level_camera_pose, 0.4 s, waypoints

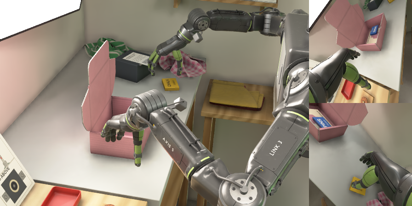R 65 766 1616, -3 100 0, -100 -2 -9, 79, tips 15 0 124, 21 94 126, 4 94 125, -13 94 122, -28 93 107. L -49 734 1073, -8 100 3, 50 7 -86, 96, tips 15 12 123, 21 -106 124, 4 -106 125, -13 -107 122, -28 -104 102. Base. Camera 856, 1 48 87, 100 -3 0
R516692654497600500400498491079t500500500i500500500m500500500r500500500l500500500 L488683518492600503550507414096t500500500i500500500m500500500r500500500l500500500 B500500500

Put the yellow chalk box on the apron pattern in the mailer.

R523693669498600501401498485079t500499501r500499500 Lt501500501
